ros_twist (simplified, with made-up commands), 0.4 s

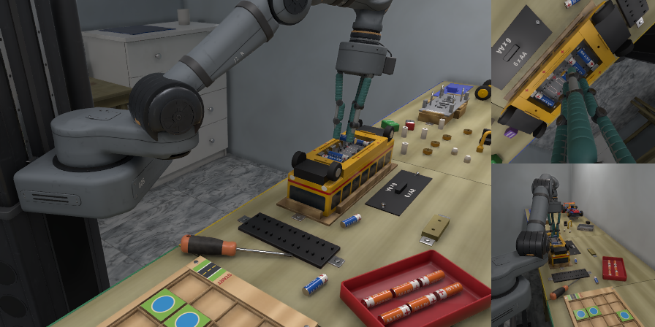R 542 237 134, -11 -19 -98, -49 -85 21, 22. Base. Camera 467 -644 461, -16 89 -42, 98 17 0

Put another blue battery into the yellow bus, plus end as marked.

twist: {linear: {x: -0.002, y: -0.002, z: -0.036}, angular: {x: 0.00, y: 0.00, z: 0.00}}
gripper: {position: 0.000}
cmd_vel: {linear: {x: 0.000, y: 0.000}, angular: {z: 0.000}}
